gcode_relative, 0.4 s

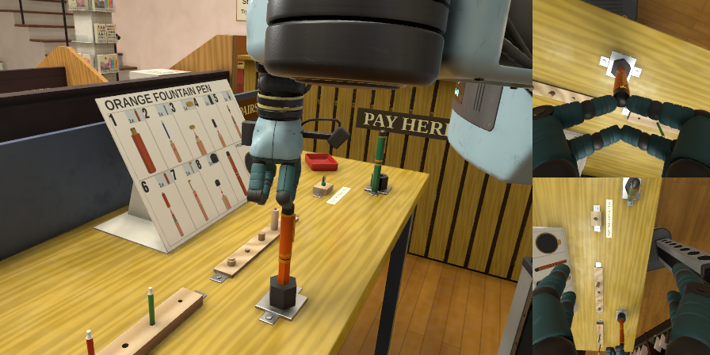R 250 -299 330, 0 0 -100, -97 26 0, 112, tips 19 -66 131, 19 66 131, -19 66 131, -19 -66 131. L 375 94 156, 0 0 -100, 2 100 0, 7, tips 19 12 108, 19 -12 108, -19 -7 108, -19 6 108. Base. Camera 305 626 397, 15 -93 -34, -98 -17 4

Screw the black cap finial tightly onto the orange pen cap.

T2 G91 G1 X-4.4 Y-12.0 Z-0.4 A-0.1 B-0.1 C-40.5 S0.0
T2 M100 (thumb) 0.0 -1.2 0.1
T2 M100 (index) 0.0 0.9 -0.4
T2 M100 (middle) 0.0 1.0 -0.6
T2 M100 (ring) 0.0 -1.4 -0.6
